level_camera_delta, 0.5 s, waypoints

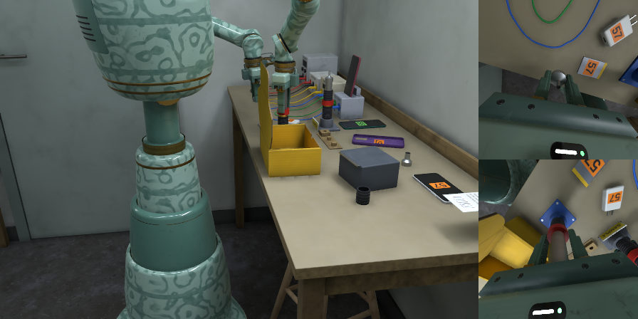R 138 410 1400, 0 100 1, 44 -1 90, 39. L 54 435 1625, 7 100 2, 23 0 -97, 28. Base. Camera 1346, -1 39 92, 100 3 0

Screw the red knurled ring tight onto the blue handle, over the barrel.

R499501502500636502493 L500500501500500500490 B500500500
